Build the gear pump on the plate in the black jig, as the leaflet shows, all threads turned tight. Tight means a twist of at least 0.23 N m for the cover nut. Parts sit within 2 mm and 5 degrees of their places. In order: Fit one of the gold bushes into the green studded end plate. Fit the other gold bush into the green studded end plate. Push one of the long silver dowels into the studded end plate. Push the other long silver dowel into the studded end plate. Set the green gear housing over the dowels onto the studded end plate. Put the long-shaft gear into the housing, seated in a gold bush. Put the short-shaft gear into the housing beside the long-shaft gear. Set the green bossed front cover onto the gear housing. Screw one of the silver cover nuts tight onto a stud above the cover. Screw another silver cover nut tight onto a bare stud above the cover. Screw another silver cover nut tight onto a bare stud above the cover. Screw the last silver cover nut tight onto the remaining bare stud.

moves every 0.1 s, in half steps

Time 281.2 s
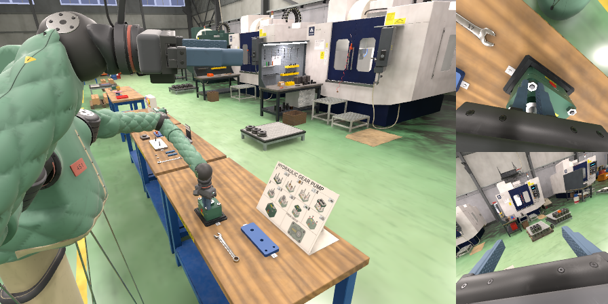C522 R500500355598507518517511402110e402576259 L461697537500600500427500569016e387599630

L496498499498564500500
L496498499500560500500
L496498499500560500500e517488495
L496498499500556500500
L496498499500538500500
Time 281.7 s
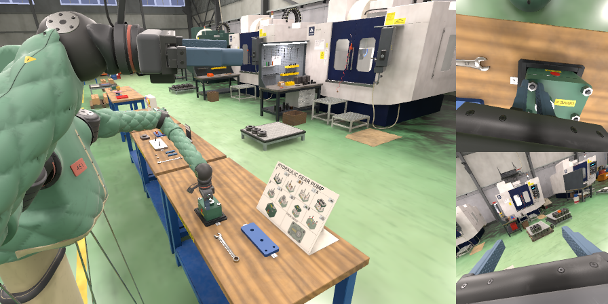C522 R500500355598507518517511402110e402576259 L461697537500600500468500595016e389596630

hold
L498498502500500500500
hold
hold
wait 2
L498498502500500500510
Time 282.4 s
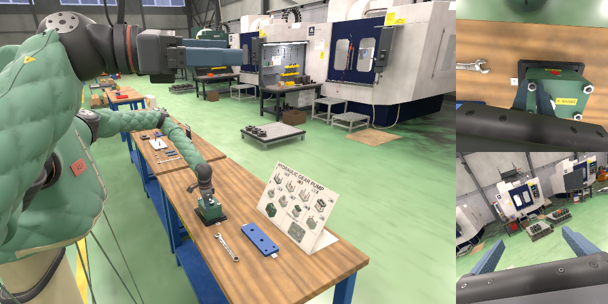C522 R500500355598507518517511402110e402576259 L461697537500600501470500595016e389596630

L498498502500500500509
hold
hold
hold
L498492502
L498482502
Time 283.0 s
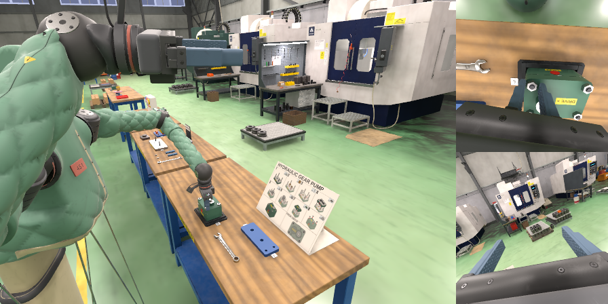C522 R500500355598507518517511402110e402576259 L461696537500600501470499595025e389596630

L498462502
L498440502
L492416500
L482400498
L464398495
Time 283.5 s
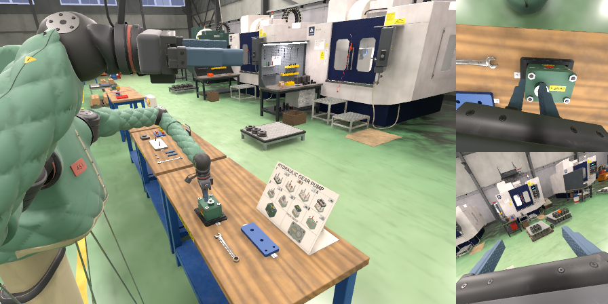C522 R500500355598507518517511402110e402576259 L459680536500600501470500595025e385590633

L447408489e476464516
L437434487e477472514
L437458487
L451480492
L466492495
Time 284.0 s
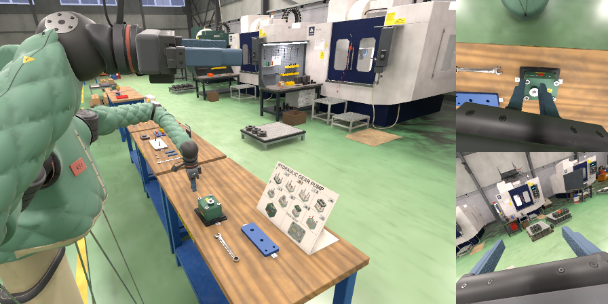C522 R500500355598507518517511402110e402576259 L446665533500600501470499595025e378584636

L480496498
hold
hold
hold
hold
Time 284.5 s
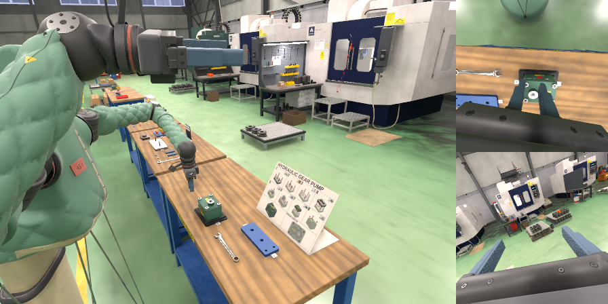C522 R500500355598507518517511402110e402576259 L444664533500600501470499595025e377584636

hold
hold
hold
hold
R496498501
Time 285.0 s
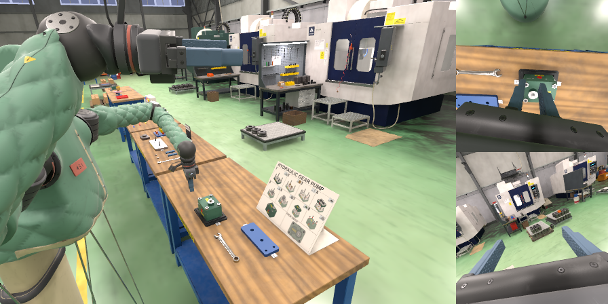C522 R500500355598507518517511402110e402576259 L444664533500600501470499595025e377584636

done
